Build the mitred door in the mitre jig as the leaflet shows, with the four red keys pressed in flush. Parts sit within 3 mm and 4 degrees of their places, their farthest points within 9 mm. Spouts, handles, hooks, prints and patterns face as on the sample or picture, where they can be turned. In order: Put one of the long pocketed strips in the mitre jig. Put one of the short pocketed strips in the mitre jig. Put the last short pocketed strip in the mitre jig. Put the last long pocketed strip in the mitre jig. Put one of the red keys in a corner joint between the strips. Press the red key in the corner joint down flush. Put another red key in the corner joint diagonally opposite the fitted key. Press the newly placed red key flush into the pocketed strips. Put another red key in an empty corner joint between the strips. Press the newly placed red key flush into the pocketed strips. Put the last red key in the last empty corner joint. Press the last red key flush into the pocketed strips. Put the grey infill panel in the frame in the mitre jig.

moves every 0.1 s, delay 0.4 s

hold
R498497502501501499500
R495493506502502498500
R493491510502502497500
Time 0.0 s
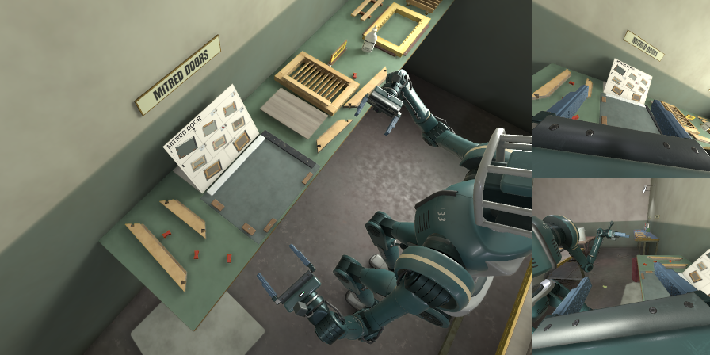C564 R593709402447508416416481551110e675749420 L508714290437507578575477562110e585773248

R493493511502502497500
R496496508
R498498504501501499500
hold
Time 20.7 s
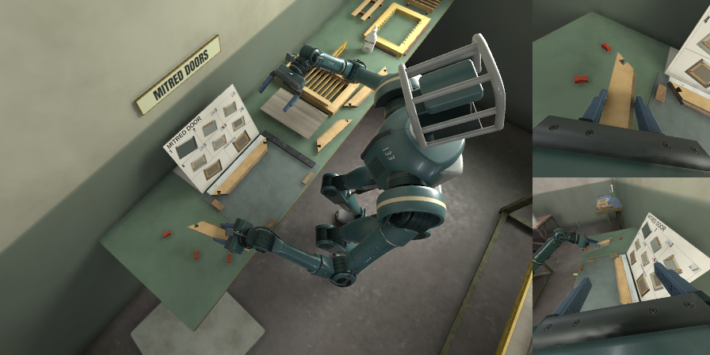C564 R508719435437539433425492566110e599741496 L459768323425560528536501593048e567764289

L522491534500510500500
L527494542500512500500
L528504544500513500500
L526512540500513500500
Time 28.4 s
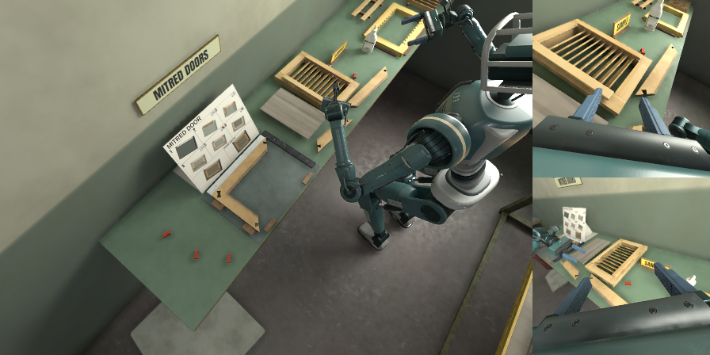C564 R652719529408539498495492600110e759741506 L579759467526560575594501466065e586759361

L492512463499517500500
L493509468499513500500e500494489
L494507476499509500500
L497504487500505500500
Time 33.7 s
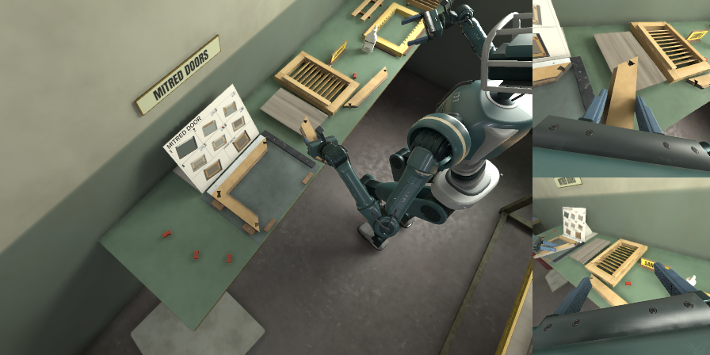C564 R652719529408539498495492600110e759741506 L544758419466561572591501542048e610758331

L469519488500481500500
L471519489500482500500
L477515491500486500500
L484510493500490501500
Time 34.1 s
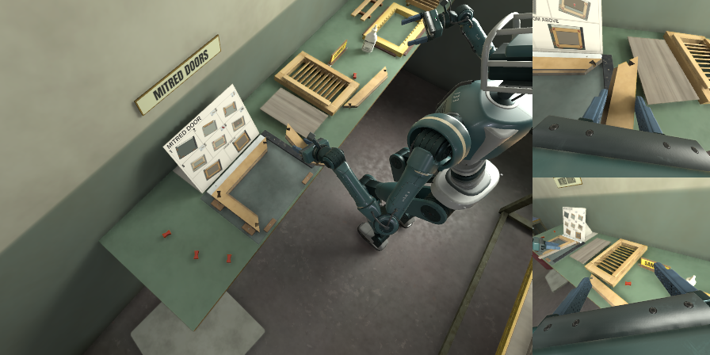C564 R652719529408539498495492600110e759741506 L533764415449560562578501563048e612762335

L492505496
hold
L500500500500500500500
hold
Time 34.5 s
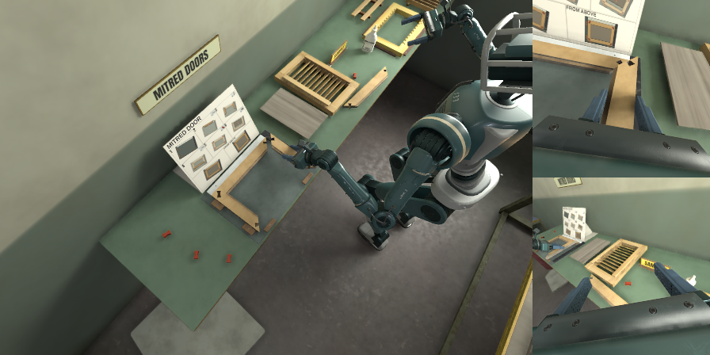C564 R652719529408539498495492600110e759741506 L523770411437560550563501578048e613766341

L500500500
L500505499
L500511498
L501513499
L500511500
L499507503
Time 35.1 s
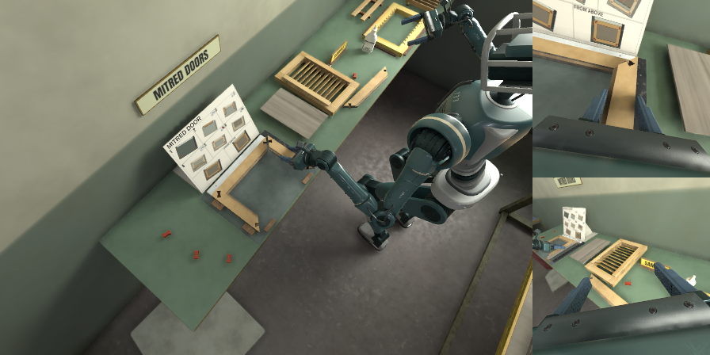C564 R652719529408539498495492600110e759741506 L522771411436560549562501579048e613767341

L499503504
L499500505
L499500505
L497500505
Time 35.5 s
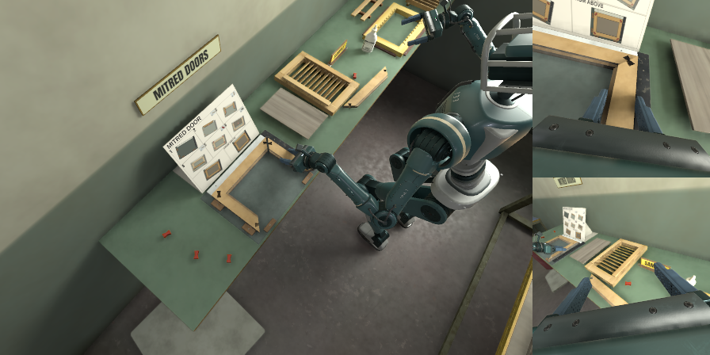C564 R652719529408539498495492600110e759741506 L522776410437560549562501579048e615768341

L496499504
hold
hold
hold
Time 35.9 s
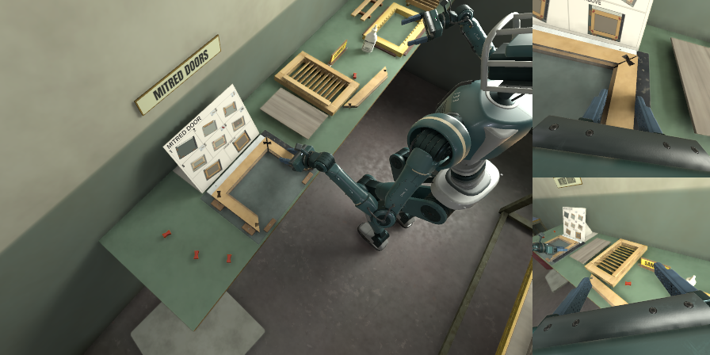C564 R652719529408539498495492600110e759741506 L521777413436560549562502579048e614768343

L500500501500500499513
hold
hold
hold
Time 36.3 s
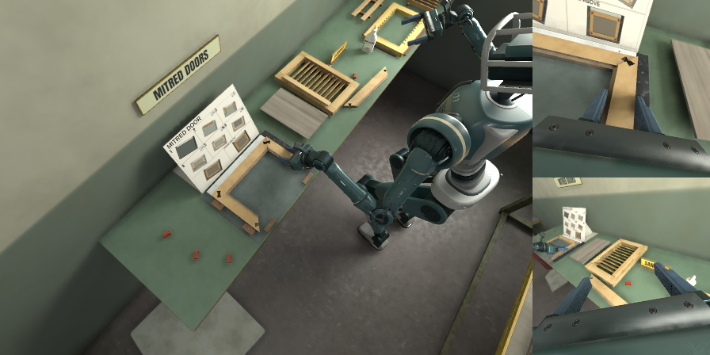C564 R652719529408539498495492600110e759741506 L521776413436560549562502579048e613768343

L500495499
L500484499
L500476500
L500475501
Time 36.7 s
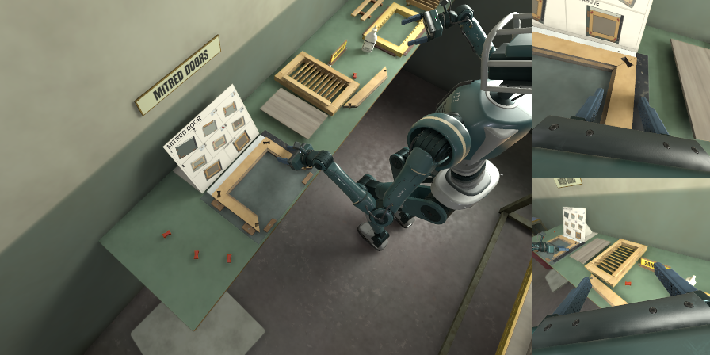C564 R652719529408539498495492600110e759741506 L521776413437560549562501579061e613768344

L500482500
hold
hold
hold
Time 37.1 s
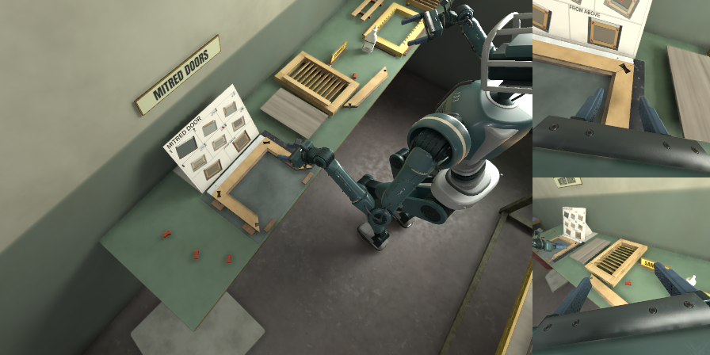C564 R652719529408539498495492600110e759741506 L521768413437560549562501579061e609766343

L500500500
L502500502500500500504
L510499508499503500500
L521498516499508499500
L533497524498512498500
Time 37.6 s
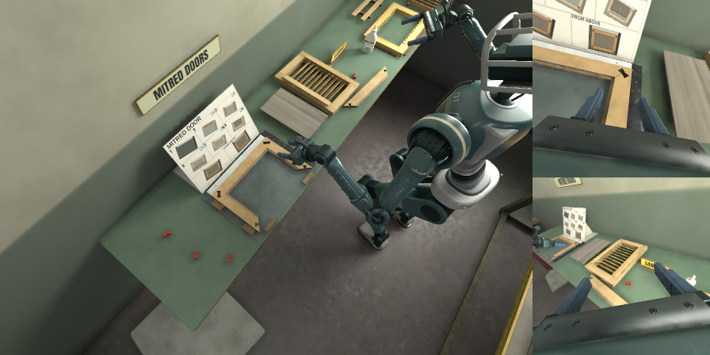C564 R652719529408539498495492600110e759741506 L521766413437560549562501579061e608766343

L540497531497515497500
L544497534497517497500
L545496536497517498500
L545496536497517498500
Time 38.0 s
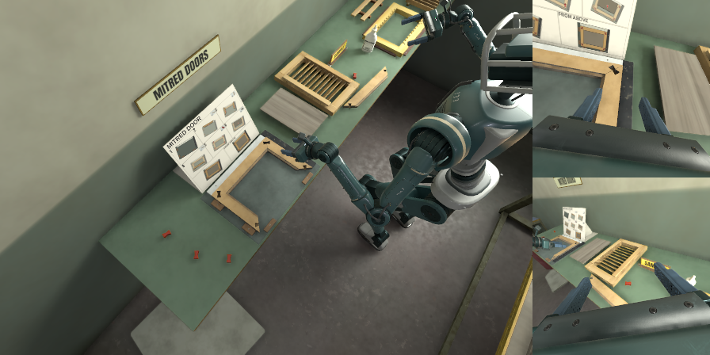C564 R652719529408539498495492600110e759741506 L529765419443562554569502572065e609766342

L544496537497518498500
L543496538497519498500
L542495539497518499500e481500521
L541495539497518499500e482501527
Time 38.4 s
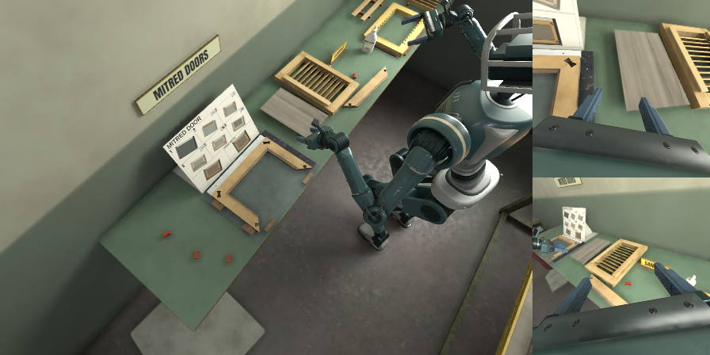C564 R652719529408539498495492600110e759741506 L548764434459567562585502553065e605764344

L541495540498519499500e482501531
L541496539498519500500e483500534
L541496539498519500500e485501538
L541495539497518499500e487500542
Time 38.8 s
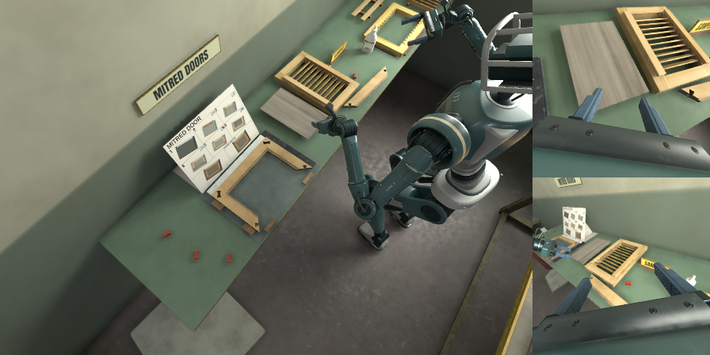C564 R652719529408539498495492600110e759741506 L566763450477570567596503529065e597764352

L541495538497518499500e491500545
L541495538498519500500e495499547
L541495538498519500500e498498547
L541496538497518500500e500496548
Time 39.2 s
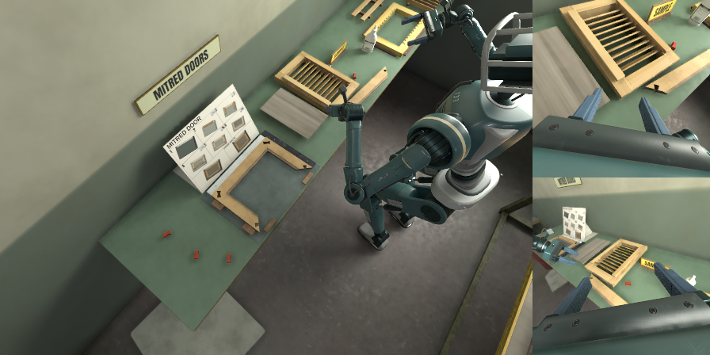C564 R652719529408539498495492600110e759741506 L585761469498574567600503500065e590764368

L540499537497518500500e504494547
L541502537497518500500e507494544
L540505536497518500500e510493542
L539510535497517501500e512493540
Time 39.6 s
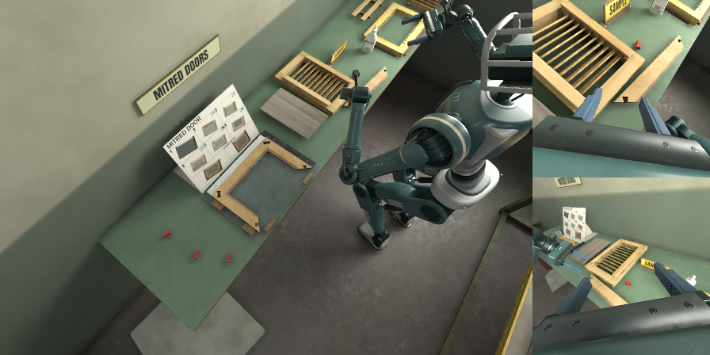C564 R652719529408539498495492600110e759741506 L600760483514576563597502476065e589763389

L539513535498517501500e515492538
L537515533498516501500e516491535
L533515531498514502500e517490532
L526513524498511502500
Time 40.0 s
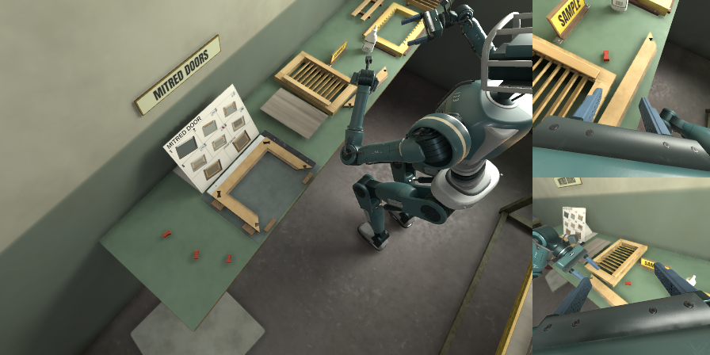C564 R652719529408539498495492600110e759741506 L617762498529579553588501452065e593760407

L518510517499508501500
L509506509500504500500
L503502503
L500500500500500500500
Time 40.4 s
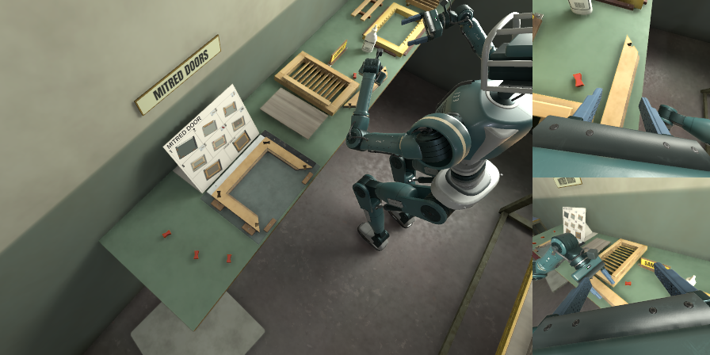C564 R652719529408539498495492600110e759741506 L631768511537582543576500434065e600755421

hold
L500501500
L503507503
L505514507
L505518507
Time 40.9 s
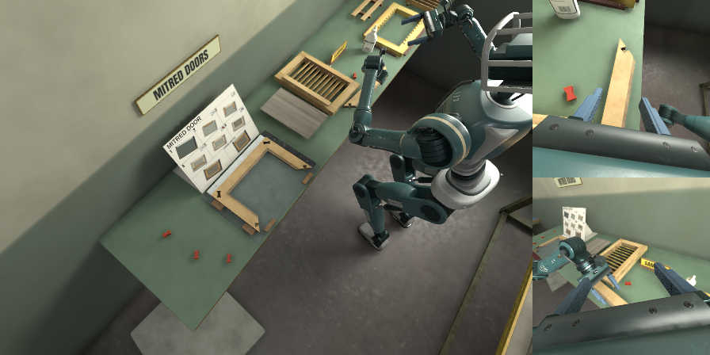C564 R652719529408539498495492600110e759741506 L633770513539582542573500432065e601755423

L503517505
L501515502
L500513501
L500508500
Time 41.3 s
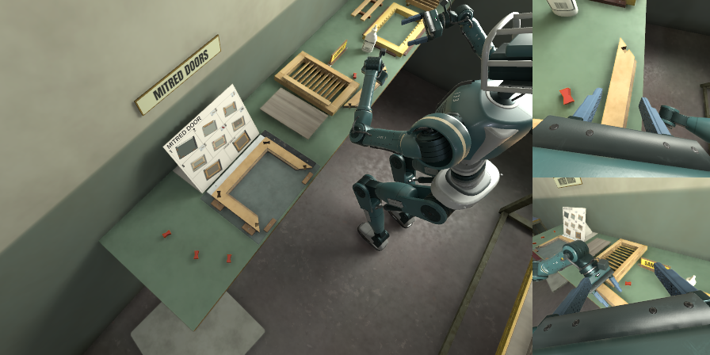C564 R652719529408539498495492600110e759741506 L635775515539582541573500432065e603755424

L500503500
hold
L500500500500500500460
L500500500500500500460
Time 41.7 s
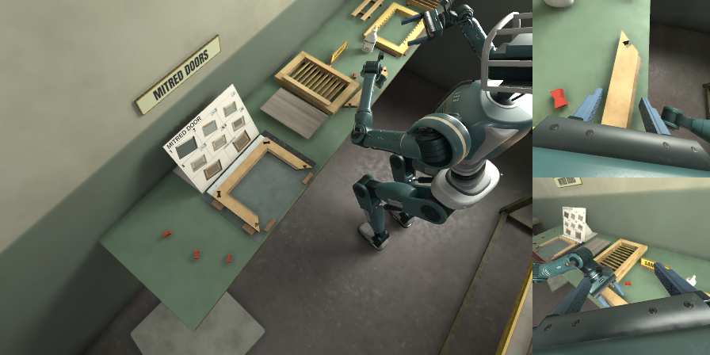C564 R652719529408539498495492600110e759741506 L635780516539582542573500432065e604757423

L500500500500500500460
L500500500500500500460
L500500500500500500490
L500500500500500500490
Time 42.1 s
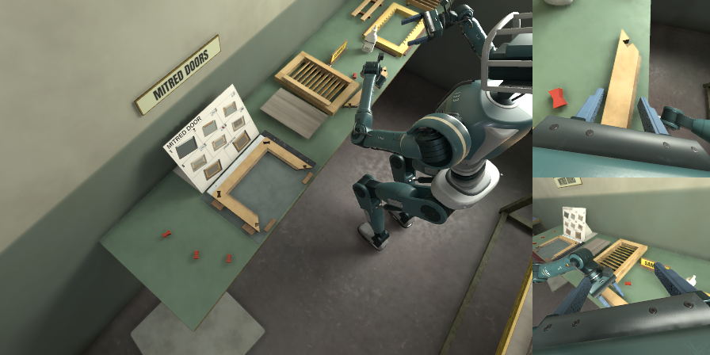C564 R652719529408539498495492600110e759741506 L635780516538582542573500432052e604757423

L500498500500500500490
L500488500
L499476500
L499472499e498492508
L500475499e500494507
L500485500
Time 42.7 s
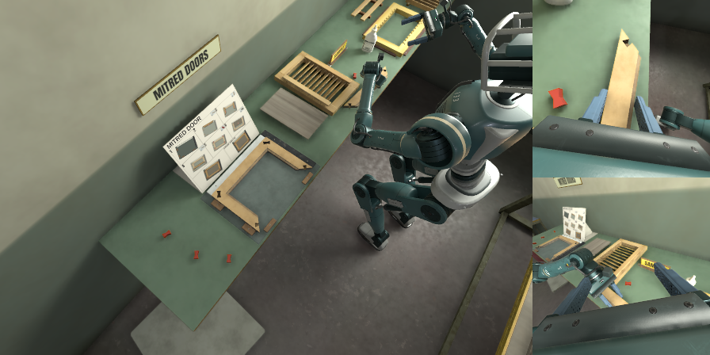C564 R652719529408539498495492600110e759741506 L635780516539582541573500432048e603756423

L500494500
L500499500
hold
R500500500500500500460 L500499499499499500500
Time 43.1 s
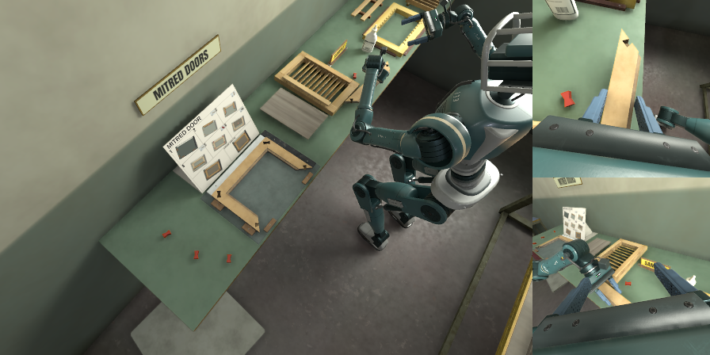C564 R652719529408539498495492600110e759741506 L635769516539582542573500432048e603754425

R499502500500500500460 L496495496499495500500
R498504500500500500460 L491490492500491500500
R497505500500500499460 L485486486500486500500
R496506500500501499460 L482483483500483500500
R495507500500501499462 L481482482500482500500
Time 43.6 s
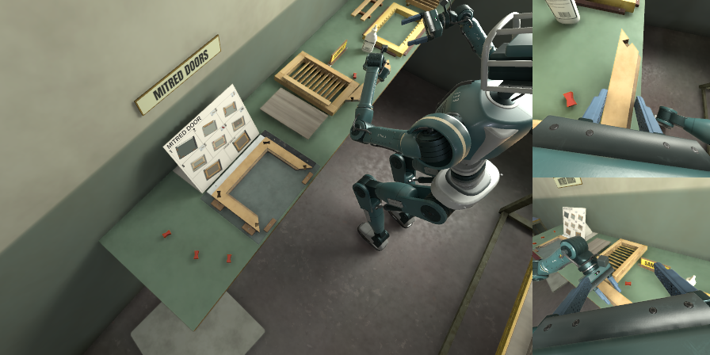C564 R652719529408539498495492600100e759741506 L635768515538583542575500434048e602754425

R495508499 L480481481500481500500
R495508500499501499500 L480481481500481500500
R494510500 L480481481500481501500
R494511500500501498500 L480481481499481501500e481491492
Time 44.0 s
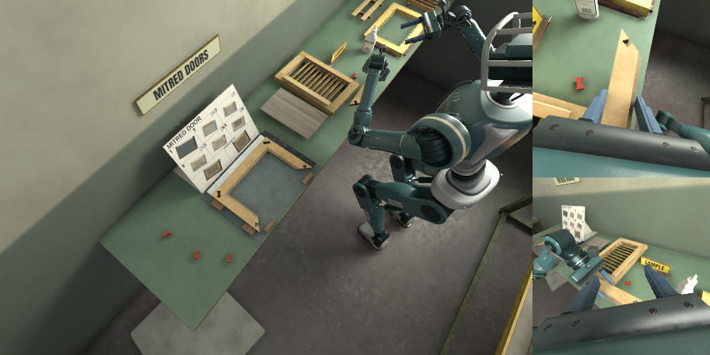C564 R650721529408540499495492600069e758741506 L629762510528582549587500450048e599756420

R493512500 L480482480499481500500e472484490
R493511500500501498500 L480482479500482500500e470480489
R492512500499501498500 L480483479500482500500e472479489
R493512500 L479486478499481500500e472478487
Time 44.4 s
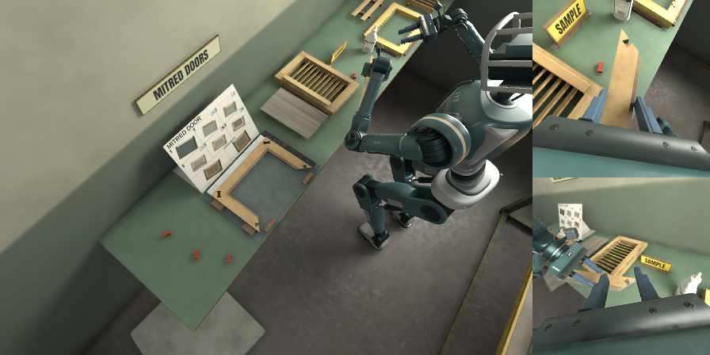C564 R648725529409541499496493600044e757743506 L620754502513582556597501476048e594755415

R493513500499501499500 L476490477499481500500e473478484
R493513500499501498500 L473495475500481500500e474479478
R492512500500501498500 L471500473500481500500e475479473
R492512500500501498500 L470504470499481500500e476479469
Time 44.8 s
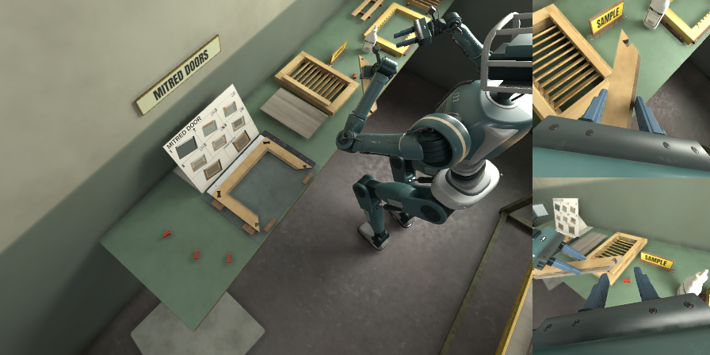C564 R645730529410543500497494600044e754745506 L612747493497582557600501503048e582747410

R492512500 L468506469499481500500e478481465
R493512500499501498500 L467508469500481500500e485488464
R493513500 L467509468500481500500
R493512501500501498500 L467509468499481500500
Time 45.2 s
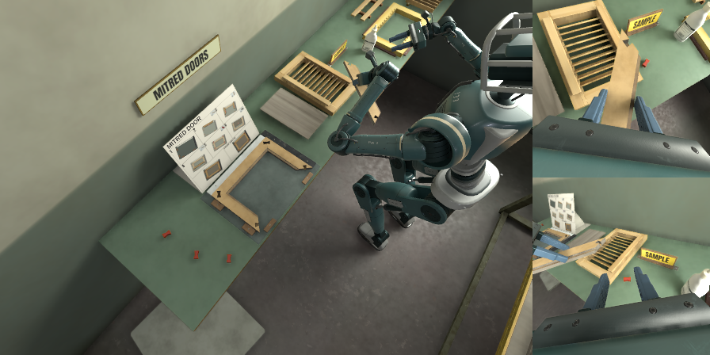C564 R642736529411546501498495600044e752746506 L600745482481582555595501531048e571738399

R492513500500501498500 L466509468499481500500
R492512500 L466509468500481500500
R493512500499501499500 L467509468500481500500
R493513500499501498500 L468509467500481500500
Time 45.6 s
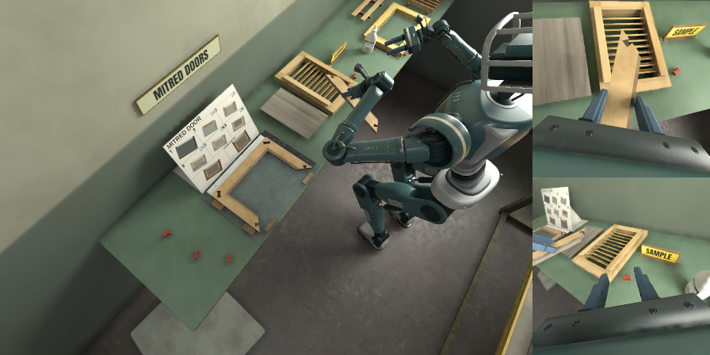C564 R639741529412548501499496600044e749748505 L586749468466581547583501556048e566734385

R492512500499501498500 L468509467500481500500
R492512500500501498500 L468509467500481500500
R493513500 L468509467499481500500
R493512500500501499500 L468509467499481500500
